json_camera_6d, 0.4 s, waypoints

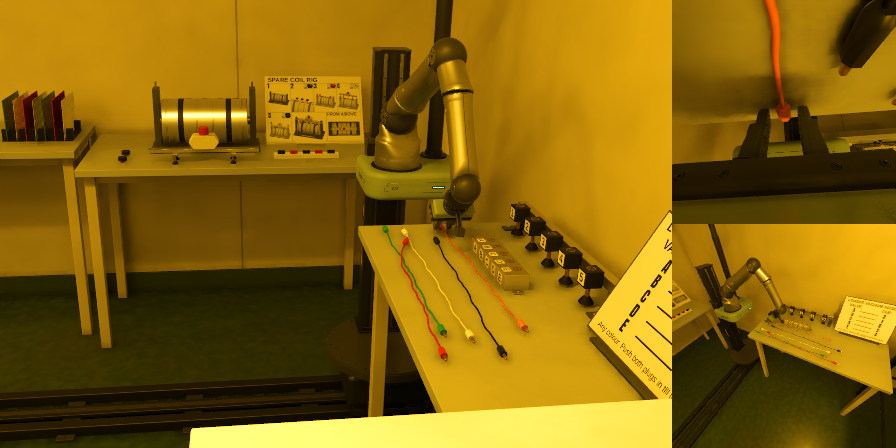R 301 1 2017, -13 41 90, -99 3 -16, 28. Base. Camera 1545, 2 -94 -35
{"arm": {"position": [0.301, 0.001, 2.017], "rotation": [0.093, 0.912, -0.400, -0.987, 0.032, -0.157], "gripper": 0.028}, "base": [0.000, 0.000, 0.000]}

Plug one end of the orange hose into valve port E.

{"arm": {"position": [0.301, 0.001, 2.017], "rotation": [0.093, 0.911, -0.402, -0.987, 0.032, -0.157], "gripper": 0.000}, "base": [0.000, 0.000, 0.000]}
